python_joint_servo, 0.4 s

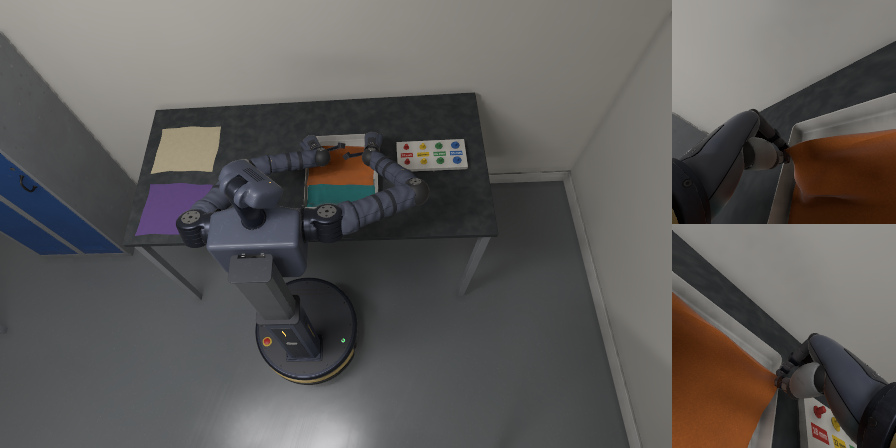R joints 69 67 -95 100 12 -38 79, 615 -374 76, 34 -9 -94, 94 -1 34, 0, tips 14 39 125, 17 52 126, 7 45 62, -10 43 56, -22 42 51. L joints 71 -16 -98 55 21 -91 106, 617 -115 77, 31 15 -94, -85 -40 -34, 0, tips 8 -41 125, 17 -50 125, 6 -45 63, -10 -43 56, -22 -42 51. Torso joints 750. Base. Camera -626 -380 1734, 46 9 -88, 1 -100 -9
right.servo_j([1.207, 1.168, -1.659, 1.741, 0.213, -0.655, 1.379])
right.gripper.move(0.000)
right.move_thumb(0.014, 0.039, 0.125)
right.move_index(0.017, 0.052, 0.126)
right.move_middle(0.007, 0.045, 0.062)
right.move_ring(-0.010, 0.043, 0.056)
right.move_little(-0.022, 0.042, 0.051)
left.servo_j([1.240, -0.287, -1.719, 0.965, 0.363, -1.597, 1.845])
left.gripper.move(0.000)
left.move_thumb(0.008, -0.041, 0.125)
left.move_index(0.017, -0.050, 0.125)
left.move_middle(0.006, -0.045, 0.063)
left.move_ring(-0.010, -0.043, 0.056)
left.move_little(-0.022, -0.042, 0.051)
torso.move(0.750)
base.move(0.000, 0.000, 0.000)

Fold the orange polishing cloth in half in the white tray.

right.servo_j([1.142, 1.175, -1.652, 1.756, 0.117, -0.659, 1.457])
right.move_thumb(0.017, 0.062, 0.116)
right.move_index(0.020, 0.030, 0.116)
left.servo_j([1.143, -0.275, -1.658, 0.991, 0.234, -1.627, 1.834])
left.move_thumb(0.017, -0.066, 0.116)
left.move_index(0.021, -0.028, 0.116)
left.move_ring(-0.011, -0.044, 0.055)
left.move_little(-0.021, -0.042, 0.051)
torso.move(0.751)
